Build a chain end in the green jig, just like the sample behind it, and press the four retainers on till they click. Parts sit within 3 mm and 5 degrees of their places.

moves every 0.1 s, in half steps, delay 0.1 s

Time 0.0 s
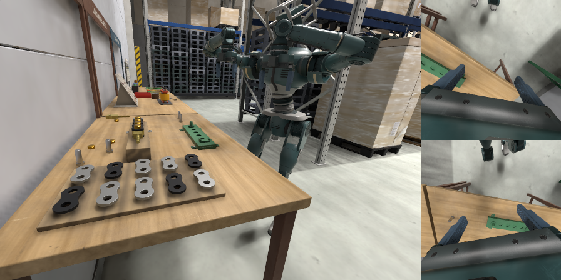C520 R523505532500600501568500427110e499461602 L567513449500600499568500426110e639474439

hold
R500504500 L500504500
R500516500e500516500 L500516500e500516500
R500532500e500532500 L500532500e500532500
R500544500e500542500 L500544500e500542500
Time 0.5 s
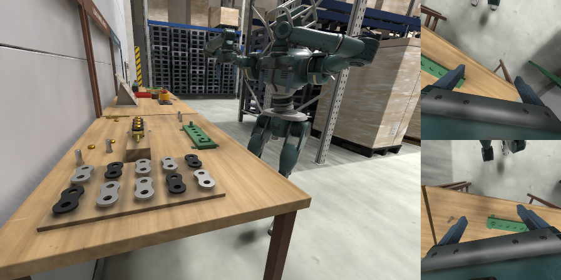C520 R523508532500600501568500427110e499462602 L567516449500600499568500426110e639475439

R500552500e497546501 L500552500e501546498
R500544500e500540500 L500544500e500540500
R500538500e500538500 L500538500e500538500
R500536500e500538500 L500534500e500538500
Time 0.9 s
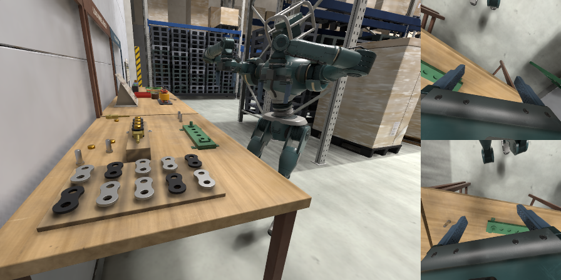C520 R523518532500600501568500426110e499471602 L567526449500600499568499426110e640485439

R500538500e500538500 L500538500e500538500
R500538500e500538500 L500538500e500538500
R500536500e500538500 L500536500e500538500
R500536500e500538500 L500536500e500536500
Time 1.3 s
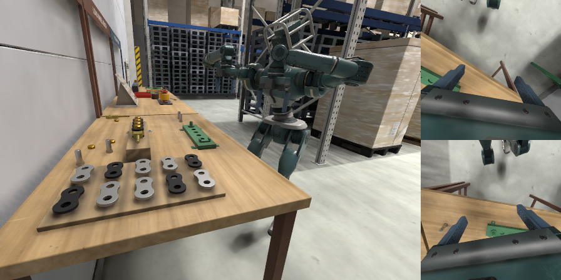C520 R523528532500600501568500427110e499482602 L567535449500600499568500426110e640496439

R500530500e502534501 L500532500e499534502
R500518500e503526499 L500518500e497526501
hold
hold
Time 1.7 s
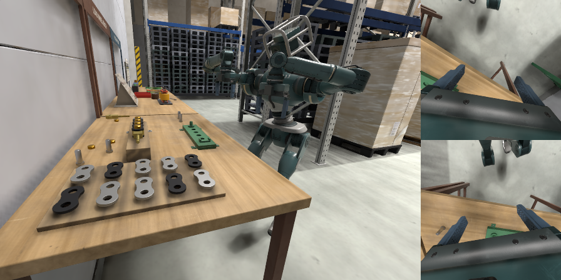C520 R523532532500600501568500427110e499487602 L567540449500600499568500426110e639501439

hold
hold
hold
B500501499
B501503496
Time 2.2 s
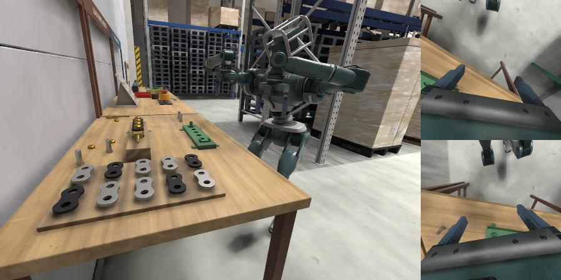C520 R523532532500600501568500427110e499488602 L567539449500600499568500426110e639501439

B502505491
B504508486
B505512482
B506515477
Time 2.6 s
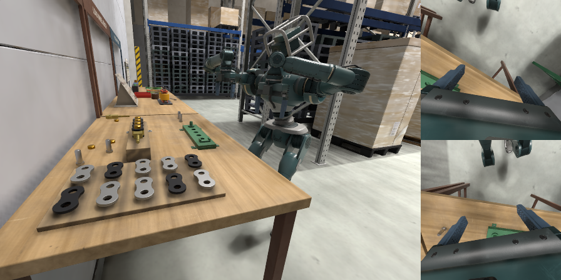C520 R523532532500600501566500425110e501488603 L565539448500600499566499425110e637501436

B508517473
B509520469
B510522465
B511524461
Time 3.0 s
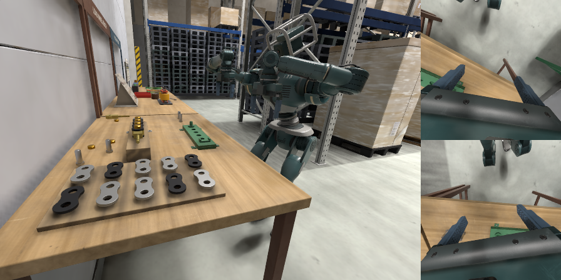C520 R523532533501600501559500419110e509488605 L557540445500600499558499419110e626501425

B512527457
B513529454
B514530451
B515532448
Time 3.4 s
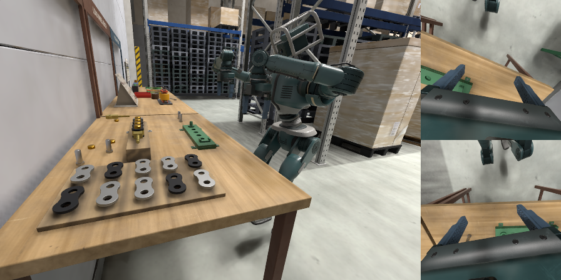C520 R523532533501600501549500413110e517488607 L547539442500600499549499413110e615501416

B516534446
B516535444
B517536442
B517536441
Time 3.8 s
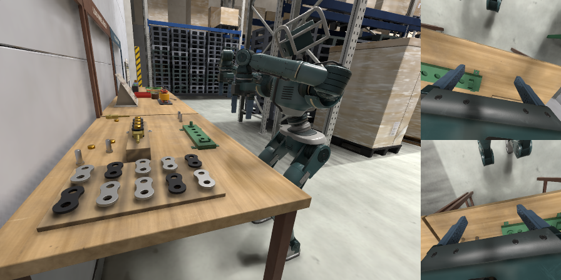C520 R524532534501600501531500405110e533488608 L530540440500600499531500405110e589501400

B518537440
B518538439
B518538439
B518538439
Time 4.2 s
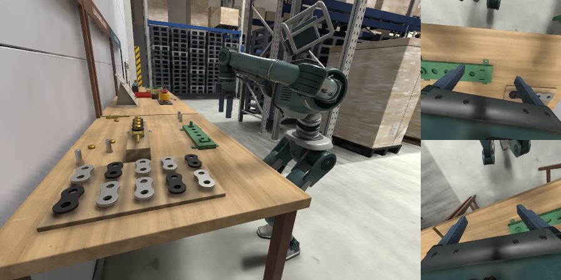C520 R525532535501600500513500401110e547488606 L513540442500600499513499401110e563501391

B518538439
B518537440
B517536441
B517535442
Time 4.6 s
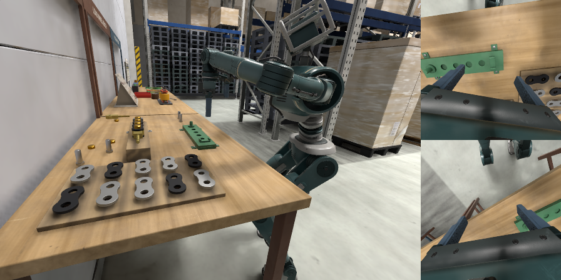C520 R526532536501600500495500400110e561488601 L497540446500600500494500400110e537501388

B516534444
B515533447
B515532450
B514530452
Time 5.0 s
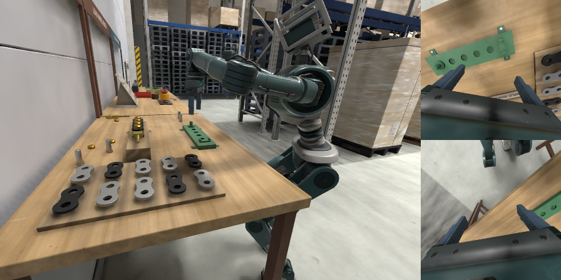C520 R526532537501600500480500402110e570488597 L484540452500600500479499402110e518501388

B513528455
B512526458
B511524462
B509522466
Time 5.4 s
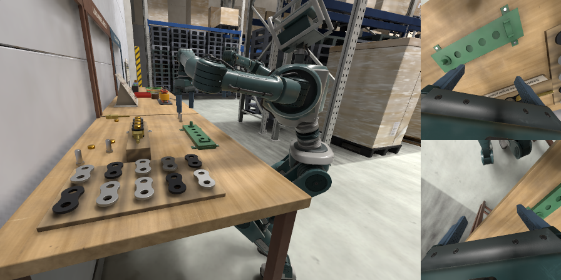C520 R527532537501600500466500406110e578488590 L474540459499600500466499406110e498501391

B508519470
B507516474
B506513478
B505511482
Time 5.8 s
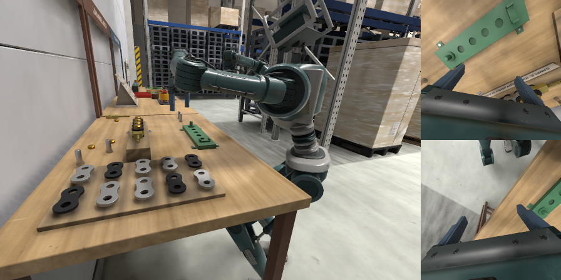C520 R528532537501600500457500410110e584488585 L467540465499600500457499410110e485501394

B503508487
B502505492
hold
hold
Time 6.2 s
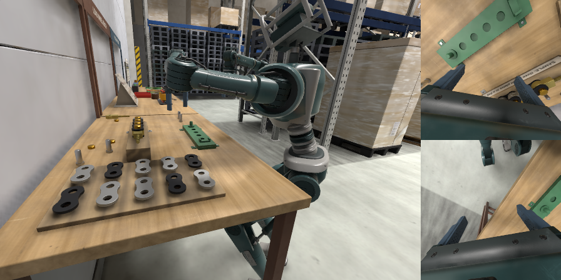C520 R528532537501600500453500412110e586488583 L464540468499600500453500412110e479501396

hold
hold
hold
R493502501499506497460 L501500494500494500500
R484506501499514497460 L501500487500486500500
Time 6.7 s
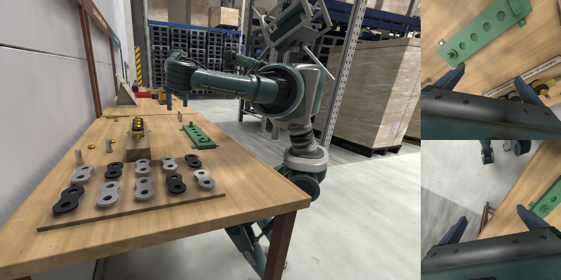C520 R528532537501600500453500412110e586488583 L464540468499600500453500412110e479501396

R474508503497520497460 L501500483500478500500
R467510505496526494460 L504498478500470500500
R463512505494530493460 L504498473500466500500
R459512503494534493460 L505498471500466500500
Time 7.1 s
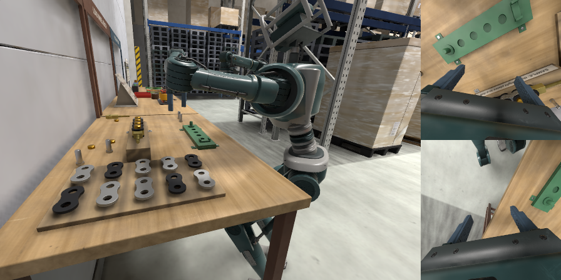C520 R523534538504600498441501419078e582488582 L465539464499600500468500405110e480501393

R458512505494534495500 L505498471500464500500
R458512505494534495500 L505500471499464497500
R459512503492534494500 L504500473499464497500
R457512502491534496500 L504498473500464500500
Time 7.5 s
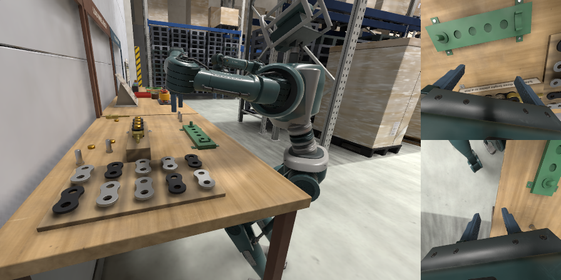C520 R513537539508599490420501440039e574490579 L466539457500600499499499400110e482502386

R456514504493532497500e477502487 L503498470500464500500
R456512504493532497500 L505498471500464500500
R456510504492534498500 L505500471500464500500
R456512504492534498500 L503498470500464500500
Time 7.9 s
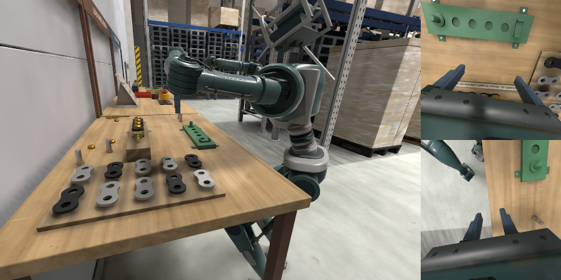C520 R503539540508598482407500462038e568491576 L467539451500600500526500404110e484502379

R456514504490534498500 L505498471500466500500
R454512503490534498500 L505498471500466500500
R456512504492534498500 L505500471498464499500
R454512503491532500500 L504500473498464499500e514496474
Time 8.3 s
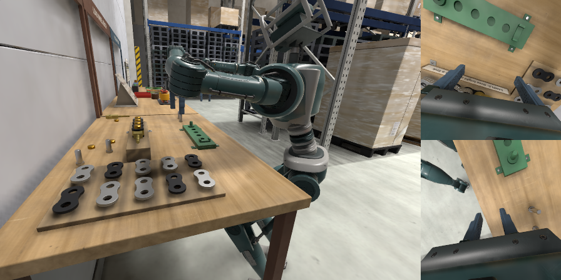C520 R493542541504596474401501488038e563494573 L467538444500600500551500414110e487503374

R454512505490534502500 L504500473500464500500
R454512505490534502500 L503498470500464500500
R454512505491534500500 L503498470501464498500
R454512505492534503500 L505498471500464500500
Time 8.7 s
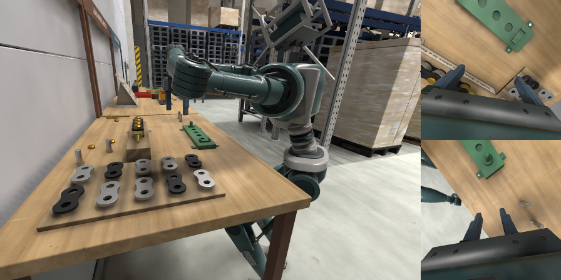C520 R484545542497595467401500510038e560496572 L468538439500600500571500429110e490502370

R454512505492534503500 L505498471500464500500
R454510505492532503500 L504498473500466500500
R454512505491532505500 L503500470498466499500
R453512507491534505500 L503500470498464499500
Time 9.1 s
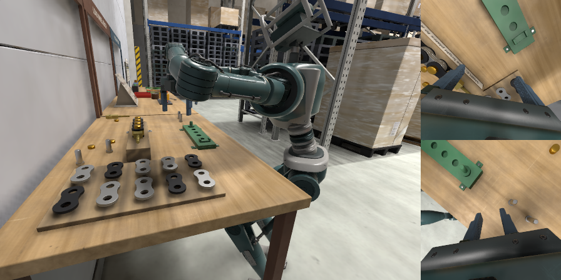C520 R474547543487592464406501535038e556499569 L469538432500600500587500451110e493503364

R453510507491534505500 L504498473500464500500
R453510507493534506500 L505498471500464500500
R462510506493534506500 L505500471500464500500
R471510506493532506500 L505500471500464500500
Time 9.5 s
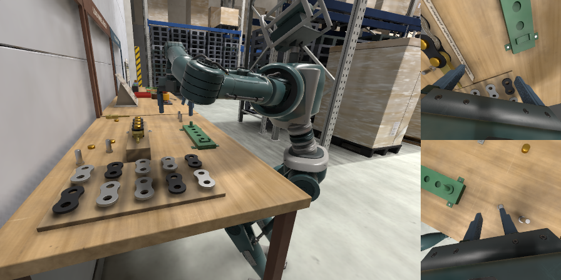C520 R463550545474589463419501558038e553502566 L470538426500600500597500477110e497504360

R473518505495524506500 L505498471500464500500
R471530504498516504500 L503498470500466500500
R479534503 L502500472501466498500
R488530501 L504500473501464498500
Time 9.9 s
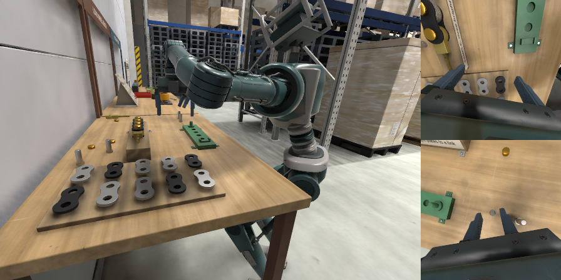C520 R456555546464587466432500573038e551505565 L470537418500600500600500508110e502506354

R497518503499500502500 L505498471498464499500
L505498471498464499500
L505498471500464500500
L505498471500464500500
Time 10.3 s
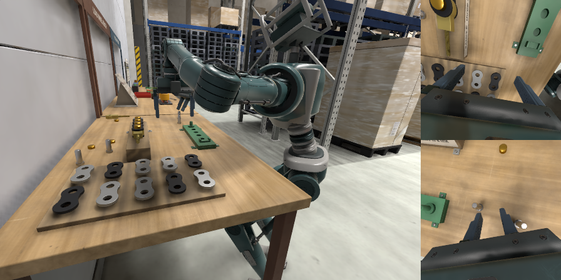C520 R456558546463586466432500573038e551507565 L471537412501600500593499536110e506507350

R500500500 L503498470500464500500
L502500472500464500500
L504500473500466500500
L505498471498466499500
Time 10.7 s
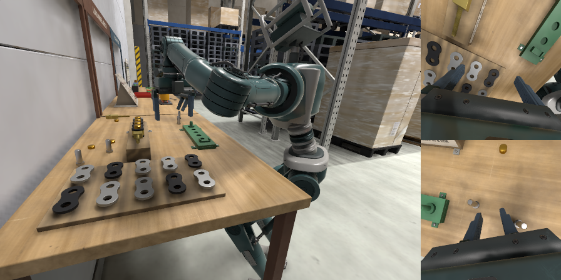C520 R456558546463586466432500573038e551507565 L472537407500600501582499557110e510508348

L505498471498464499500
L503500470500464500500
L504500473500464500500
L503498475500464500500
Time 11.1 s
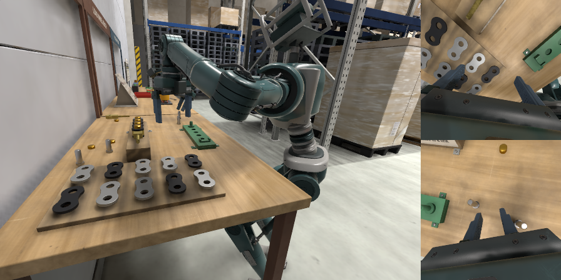C520 R456558546463586466432500573038e551507565 L473537399500600500561500579110e516509344

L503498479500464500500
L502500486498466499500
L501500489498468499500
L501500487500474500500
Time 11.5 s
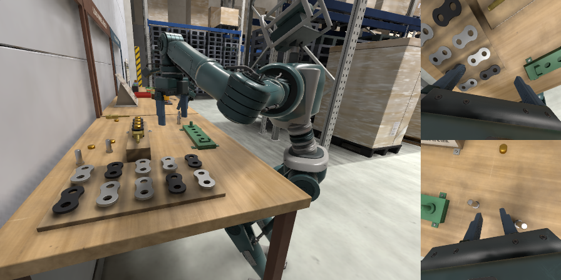C520 R456558546463586466432500573038e551507565 L473536396500600500540500592110e518510343

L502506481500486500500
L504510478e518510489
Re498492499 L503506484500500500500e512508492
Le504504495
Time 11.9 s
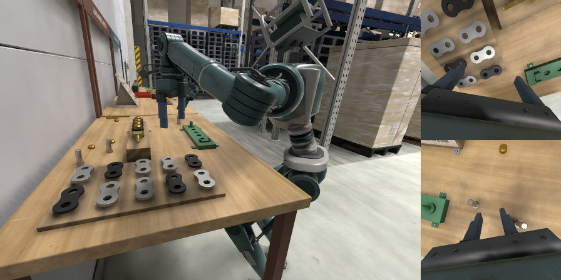C520 R456559546463587466432500573038e551506565 L474538391500600500528500596110e521512341

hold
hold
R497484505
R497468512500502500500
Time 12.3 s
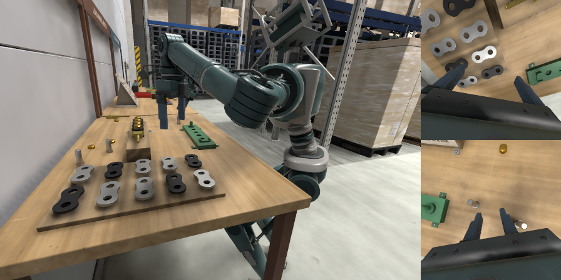C520 R456558546464587466432500573038e551505564 L474538391500600500528500596110e521512341

R495470520498510504500
R491482529496522505500
R486490544495528506500
R484494554494532508500
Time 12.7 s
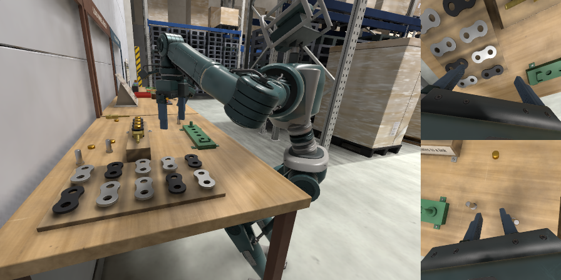C520 R454553551459585468438500579038e552504566 L474538391500600500528500596110e521511341

R484498554493534510500
R485500551495532511500
R487508542496526509500
R490518535497518505500
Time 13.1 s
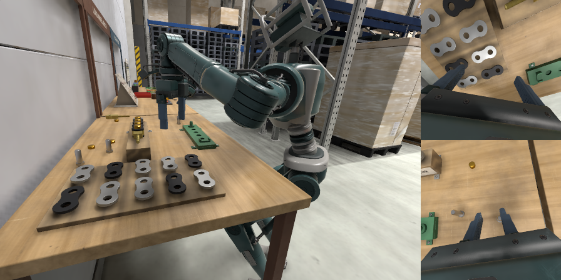C520 R451552563445580477461500592038e556505570 L474538391500600500528500596110e521511341

R494528522499510502500
R497530512
R498518504
hold
